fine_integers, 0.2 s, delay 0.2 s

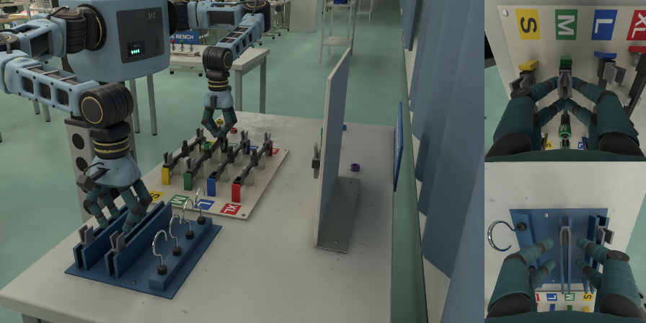R 472 -511 102, 0 0 -100, -98 -17 0, 32, tips 19 -24 131, 19 24 131, -19 24 131, -19 -23 131. L 359 28 85, 0 0 -100, 99 17 0, 8, tips 18 12 130, 19 -12 130, -19 -5 127, -19 5 127. Base. Camera 1000 -1007 523, -44 80 -40, 88 48 0
47159,-51093,10228,24023,-20168,1,3171,1902,-2372,13073,1857,2419,13077,-1857,2378,13094,-1857,-2348,13123,35941,2756,8496,-20217,-24030,-33,791,1832,1162,12961,1857,-1250,13004,-1857,-540,12739,-1857,477,12747,0,0,0

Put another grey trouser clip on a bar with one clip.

47124,-51004,9111,24113,-20067,-10,3189,1901,-2366,13077,1857,2435,13075,-1857,2333,13069,-1857,-2384,13130,35927,2740,8510,-20222,-24035,-24,0,1832,-643,12063,1857,1651,11303,-1857,1561,11438,-1857,-1630,11440,-24,12,3
